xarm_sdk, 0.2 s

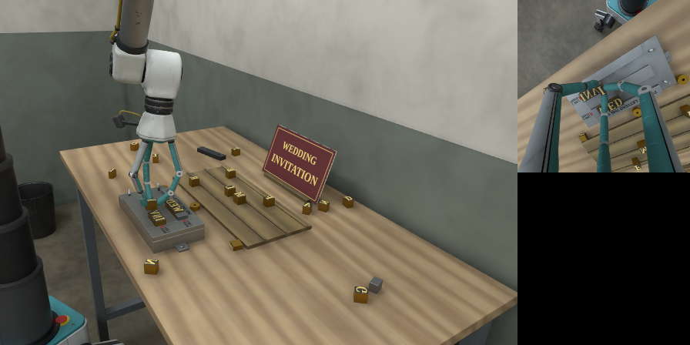R 125 -452 75, -14 6 -99, 99 6 -14, 15, tips 0 -18 200, 5 3 196, -15 10 199. Base. Camera -489 -1112 529, 78 48 -40, 53 -85 3
arm.set_servo_cartesian([125.5, -452.0, 74.5, -172.0, -3.9, 92.7])
arm.set_gripper_position(74)
arm.move_thumb(0.0, -17.7, 199.6)
arm.move_index(5.1, 3.5, 196.2)
arm.move_middle(-15.1, 10.3, 199.3)
base.move(0.0, 0.0, 0.0)

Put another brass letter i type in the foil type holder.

arm.set_servo_cartesian([124.6, -453.2, 65.5, -172.4, -4.3, 93.1])
arm.set_gripper_position(2)
arm.move_thumb(0.0, -9.1, 197.3)
arm.move_index(4.7, 3.3, 196.1)
arm.move_middle(-7.1, -1.8, 195.0)
base.move(0.0, -0.1, 0.0)
